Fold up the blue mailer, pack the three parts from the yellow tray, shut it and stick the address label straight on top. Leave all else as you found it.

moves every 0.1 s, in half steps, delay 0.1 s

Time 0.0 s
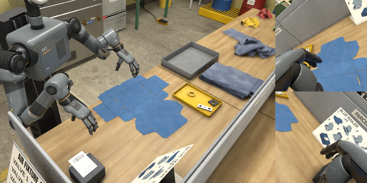C541 R447705417499600500592500460096t517487622i529606624m506607625r482607621e365722434 L492699513499600501408499540096t517513622i529394623m506393625r482393621e449710586

hold
R500494500 L500494500
R500482500e500482500 L500480500e500482500
R500464500e499464501 L500464500e499464501
R500452500e501454499 L499452501e501454499
R499446501e507454495 L499448501e504454496
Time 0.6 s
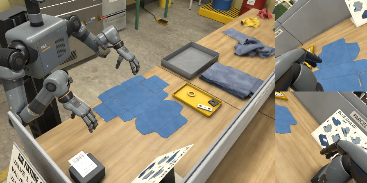C541 R447698417499600500592500460096t517487622i529606624m506607625r482607621e366716434 L492691513499600501408499540096t517513622i529394623m506393625r482393621e449704586

R500450500e506456497 L500450500e504456496
R500458500e500458500 L501458499e501456499
R500470500e490462505 L500470500e495462506
Re489474506 L499484501e490476508
L499496501
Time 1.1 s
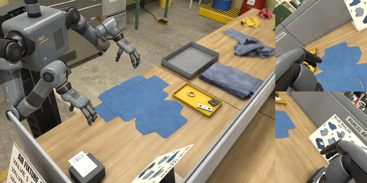C541 R447689417499600500592501460096t517487622i529606623m506607625r482607621e365705434 L492682513499600501408499540096t517513622i529394623m506393625r482393621e449694586

R500500500
L501500499
hold
hold
B500500503
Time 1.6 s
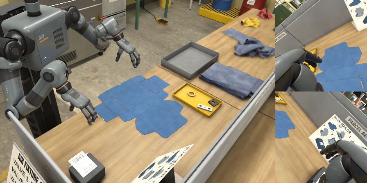C541 R447689417499600500592501460096t517487622i529606623m506607625r482607621e365705434 L492682513499600501408499540096t517513622i529394623m506393625r482393621e449694586

B500500510
B501500518
B501500526
B501500533
L500500503 B501500540
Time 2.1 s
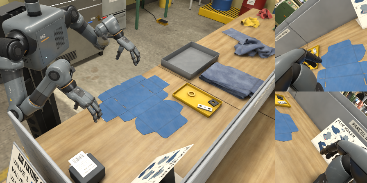C541 R455689423499600500594500466096t517487622i529606623m506607625r482607621e372705434 L493682522499600501406499533096t517513622i529394623m506393625r482393621e444694592

R500498503 B502500546
B502500552
B502500558
R501500501 B502500563
B502500569
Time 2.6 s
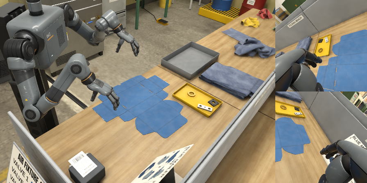C541 R474689442499600500599501486096t517487622i529606623m506607625r482607621e390705437 L491682547499600501401499514096t517513622i529394623m506393625r482393621e429694606

B502500573
L497500503 B503500577
B503500580
B503500583
L500498500 B503500584
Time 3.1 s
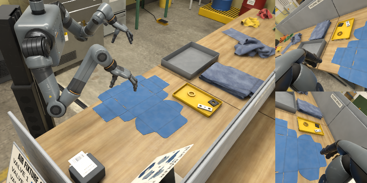C541 R493689476499600500599501515096t517487622i529606623m506607625r482607621e415705447 L480682582499600500401499485096t517513622i529394623m506393625r482393621e404694620

B503500585
B503500586
L500500500 B503500586
B503500584
B503500583
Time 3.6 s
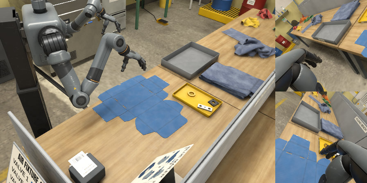C541 R503689521500600499588501547096t517487622i529606623m506607625r482607621e437705465 L455682616499600500412499452096t517513622i529394623m506393625r482393621e373694626

B503500581
B502500578
B502500574
B503500569
B503500565
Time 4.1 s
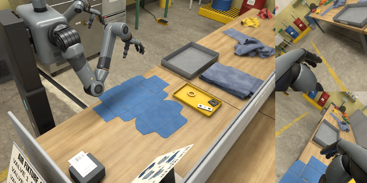C541 R500688555500600499573501568096t517487622i529606623m506607625r482607621e452705487 L429682635499600500427499432096t517513622i529394623m506393625r482393621e345694623

B502500559
B502500553
B502500547
B501500540
R501500499 L501500499 B501500534
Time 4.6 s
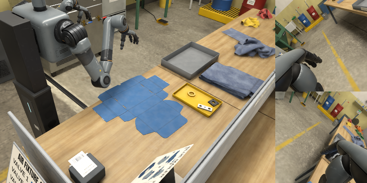C541 R492688580500600499559501581096t517487622i529606623m506607625r482607621e458705503 L407682645499600500442499419096t517513622i529394623m506393625r482393621e326694617

B501500526
B501500519
R501500499 L503498500 B501500511
L504498498
hold
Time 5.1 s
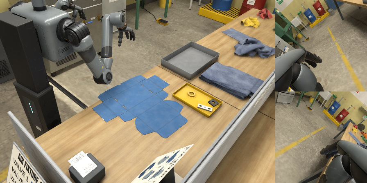C541 R488688587500600499553501584096t517487622i529606623m506607625r482607621e459705509 L400682647499600500447499415096t517513622i529394623m506393625r482393621e321694614

R500500497
hold
hold
hold
hold
B502500499
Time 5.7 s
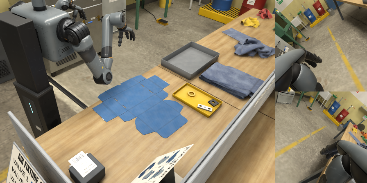C541 R488688587500600499554500584096t517487622i529606623m506607625r482607621e459705509 L400682647499600500447499415096t517513622i529394623m506393625r482393621e321694615

B509500497
B518500494
B526500491
B534500488
B542499485
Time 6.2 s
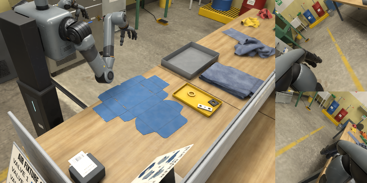C541 R494688591500600500555500583096t517487622i529606623m506607625r482607621e464705516 L407682653499600500445499416096t517513622i529394623m506393625r482393621e330694625

B549499482
B555499480
B560499479
B564499477
B567498475
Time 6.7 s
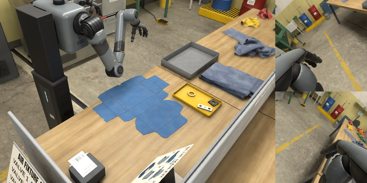C541 R515688606500600500561500579096t517487622i529606623m506607625r482607621e480705534 L433682674499600500439499421096t517513622i529394623m506393625r482393621e355694653

L503500500 B569498474
R503500497 B570498475
B571499476
B568498476
B566498475
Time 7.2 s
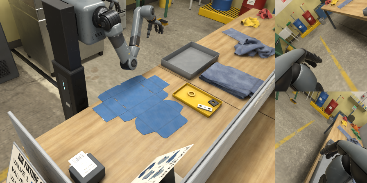C541 R547688625500600499569501572096t517487622i529606623m506607625r482607621e502705554 L472682701499600500431499428096t517513622i529394623m506393625r482393621e389694685

B563499477
B558499481
B553499481
B546499482
R490494491 B539499487
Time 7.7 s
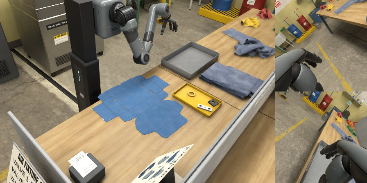C541 R571689637499600499574501567096t517487622i529606623m506607625r482607621e521705569 L502683718498600499426498433096t517513622i529394623m506393625r482393621e419694709

B530500489
B521500492
B514500493
hold
B500500495
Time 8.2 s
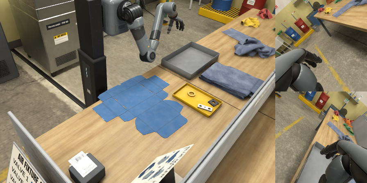C541 R580689640500600499576501564096t517487622i529606623m506607625r482607621e528705574 L514682723499600500424499435096t517513622i529394623m506393625r482393621e429694716

B497500490
L493496496 B496500481
B495500473
L504502501 B494500466
R504502498 B493500461
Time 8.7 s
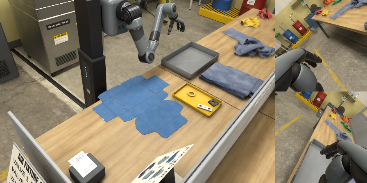C541 R580688631500600499580500560096t517487622i529606623m506607625r482607621e523705567 L519682718499600500420499440096t517513622i529394623m506393625r482393621e435694716

B492500455
L498498496 B491500449
B490500443
B490500438
B489501432
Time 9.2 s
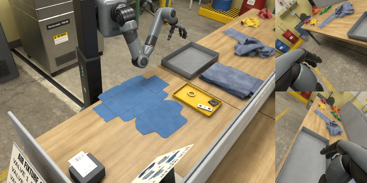C541 R577688604500600499590500544096t517487622i529606623m506607625r482607621e509705551 L533682701499600500410499456096t517513622i529394623m506393625r482393621e451694714

R499500499 L501500499 B488501428
L501500499 B486501423
R504504490 B486501421
B486501418
B486501415
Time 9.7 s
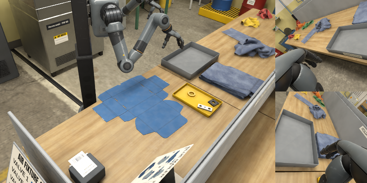C541 R564688567500600499598500518096t517487622i529606623m506607625r482607621e483706533 L548682673499600500402499481096t517513622i529394623m506393625r482393621e475693706

B485501413
B485501414
B485501413
B485501413
B485501414
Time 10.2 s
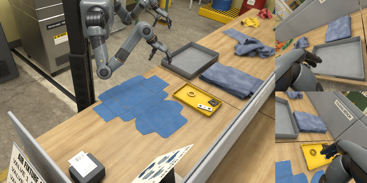C541 R536688529500600500599500486096t517487622i529606623m506607625r482607621e450705523 L554682634499600500401499513096t517513622i529394623m506393625r482393621e495694690

B485501415
B485501418
B486501422
B486501426
B487501429
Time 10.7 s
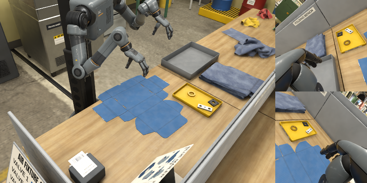C541 R500688502500600500590500457096t517487622i529606623m506607625r482607621e416705523 L549682597500600501410499543096t517513622i529394623m506393625r482393621e509694669

B488501434
B489501436
B490501441
L505502518 B491501448
B492501457
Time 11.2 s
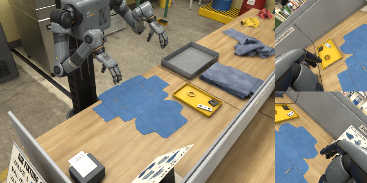C541 R466689489500600501577500437096t517487622i529606623m506607625r482607621e392705530 L536681569500600502422499563096t517513622i529394623m506393625r482393621e515694653

R513502506 B493501463
R504504498 B494501469
B496501474
R500500503 L500500503 B497501481
B498501488
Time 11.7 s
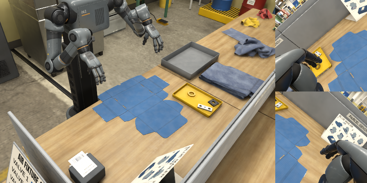C541 R449688487500600500569500428096t517487622i529606623m506607625r482607621e381705535 L528681558500600501431499572096t517513622i529394623m506393625r482393621e516694644

L507504507
R506502503
hold
hold
hold
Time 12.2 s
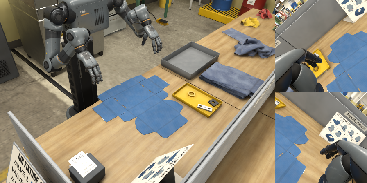C541 R448688487500600500568500427096t517487622i529606623m506607625r482607621e380705536 L528681558500600501432499573096t517513622i529394623m506393625r482393621e516694644

hold
hold
R526540489503500503500t500505501i499495501m500494500r500495500 L529546494503500503500t500495501i499505501m500506500r501506500 B500500500
R550578475507500507500t500511502i499489501m500489500r501489500 L556588486507502507500t500489502i499511501m500511500r501511500
R562596470509502508500t500511501i499489501m500488500r501488500 L571610484509502508500t500489501i499511501m500512500r501512500
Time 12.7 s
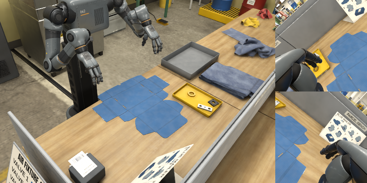C541 R452696485497600503568504427091t517493623i528600625m506601625r483601621e381706536 L533690556498600504432496573091t517507623i528400625m506399625r483399621e515695647

R565598470509502508500t500512500i499488500m500488500r501489500 L573612482508500510500t500488500i499512500m500512500r501512500
R564600471509502508500t500511500i499489500m500488500r501489500 L571614484508500510500t500489500i499511500m500512500r501511500
R561598472507502507500t500504500i500497500m500498500r501493500 L569614484507502507500t500496500i500503500m500502500r501506500
R558594472507502507500t500515500i499492500m500495500r500495500 L566610484507502507500t500485500i499508500m500505500r500504500
R555590472507500507500t500503500i500499500m500499500 L564604486507502507500t500497500i500501500m500501500
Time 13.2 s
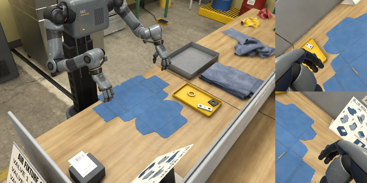C541 R467719478490599511566515427066t517506624i527587625m506589625r484587621e389705534 L549717552490599511433485573066t517494624i527413625m506411625r484413621e514695647

R550580475506500505500t500511500i500494500m500496500 L557590487506500505500t500489500i500506500m500504500
R542566481504500504500t500496500i500501500 L545574489504500504500t500504500i500499500m500501500
R525538490m500499500 L527544494m500501500
hold
hold
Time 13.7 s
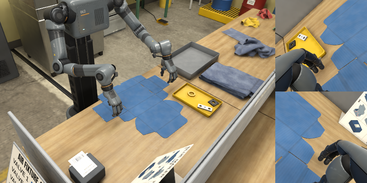C541 R476735473485598516565521428058t517510624i527584625m506585625r484585621e396703531 L560734549486598516435478573058t517490624i527416625m506415625r484414621e516695642

hold
hold
hold
L503506500
R503502503 L504506501
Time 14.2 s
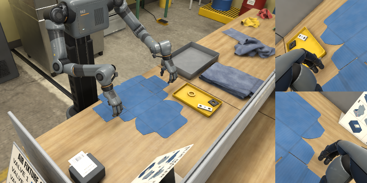C541 R476735473486598515566521427059t517509624i527584625m506585625r484585621e395704531 L560734549486598516434479573060t517491624i527416625m506415625r484414621e515695643

hold
L501502501
hold
R501502501
R500514500 L499514501
R493536499 L494536503
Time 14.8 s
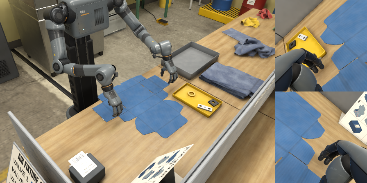C541 R476736473486598515566521427059t517509624i527584625m506585625r484585621e395704532 L560735549486598516435479573060t517491624i527416625m506415625r484414621e515695642

R489552498 L492550503
R490554499 L493552502
R494546500 L496544502
R499536501 L499538501
R497526506 L497528506
